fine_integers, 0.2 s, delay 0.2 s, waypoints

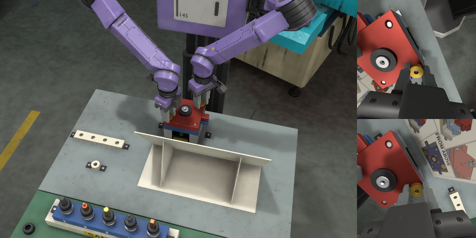R 434 -35 956, 0 0 -100, 95 -32 0, 28. L 339 65 954, 0 0 -100, -78 63 0, 28. Base. Camera 1270 226 1975, -62 -17 -77, -26 97 0
43449,-3506,95553,-25514,-18249,-15,2830,33864,6510,95440,-13535,28308,-46,2832,0,0,0

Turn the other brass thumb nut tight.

43436,-3545,95504,-31030,-4700,116,32,33788,6425,95482,649,31372,-63,0,1,0,-12
